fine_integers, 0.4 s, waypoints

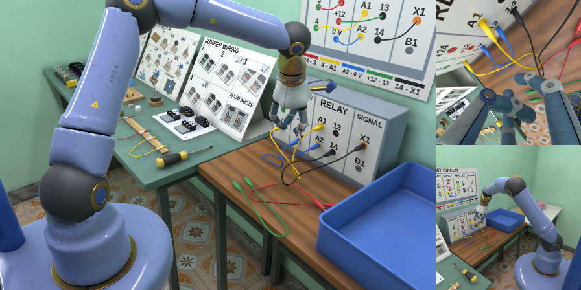R 611 -13 173, 29 16 -94, -90 -28 -33, 28, tips 0 28 102, 17 9 147, -17 9 147. Base. Camera -34 -523 582, 53 68 -50, 78 -62 -2
61133,-1253,17314,-22872,16644,-2067,2845,0,2815,10246,1707,943,14651,-1658,932,14701,0,0,0

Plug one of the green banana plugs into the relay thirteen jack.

55842,-181,15333,-25680,10151,-1176,2775,0,2804,10254,1709,910,14591,-1647,932,14705,2,-1,0
